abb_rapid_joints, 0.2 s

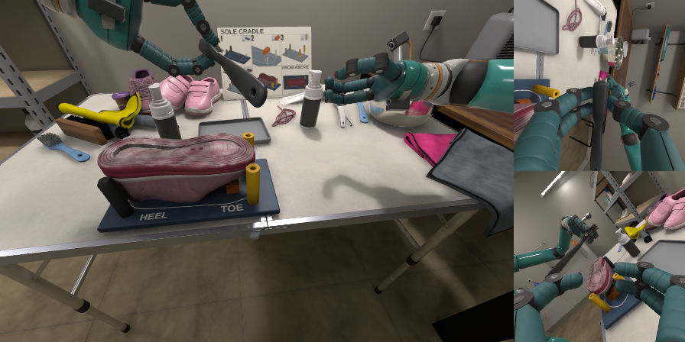R joints 44 51 -32 70 -26 69 -154, 526 -167 186, 11 99 1, 77 -8 -64, 37, tips 0 -28 130, 12 26 131, -12 26 131. L joints 56 48 -33 98 -82 49 -43, 546 32 234, 22 -87 -44, 9 -43 90, 10, tips 0 14 145, 12 -13 146, -12 -13 146. Torso joints 446. Base. Head -6 41. Camera 189 -9 294, 75 -8 -66, -10 -99 0
T_ROB_R: MoveAbsJ [44.5,50.9,-32.3,69.9,-26.5,68.7,-153.6], vmax, fine, tool0;
T_ROB_R: g_MoveTo 36.6;
T_ROB_R: Set_thumb [0.0,-27.7,129.6];
T_ROB_R: Set_index [11.5,25.9,130.5];
T_ROB_R: Set_middle [-11.5,26.2,130.7];
T_ROB_L: MoveAbsJ [56.3,47.7,-33.1,97.6,-82.2,49.2,-42.5], vmax, fine, tool0;
T_ROB_L: g_MoveTo 10.0;
T_ROB_L: Set_thumb [0.0,14.4,144.6];
T_ROB_L: Set_index [11.5,-12.6,146.5];
T_ROB_L: Set_middle [-11.5,-12.7,145.9];
Set_torso [445.7];
Set_base [0.0,0.0,0.0];
Set_head [-6.0,41.3];

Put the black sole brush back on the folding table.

T_ROB_R: MoveAbsJ [52.5,45.7,-36.3,62.1,-29.6,74.6,-152.4], vmax, fine, tool0;
T_ROB_R: g_MoveTo 36.9;
T_ROB_R: Set_thumb [0.0,-27.9,129.4];
T_ROB_R: Set_index [11.5,26.0,130.4];
T_ROB_R: Set_middle [-11.5,26.3,130.6];
T_ROB_L: MoveAbsJ [56.4,43.3,-29.7,91.1,-76.2,52.2,-63.8], vmax, fine, tool0;
T_ROB_L: g_MoveTo 0.0;
T_ROB_L: Set_thumb [0.0,-6.8,134.2];
T_ROB_L: Set_index [11.5,3.3,139.6];
T_ROB_L: Set_middle [-11.5,5.4,137.0];
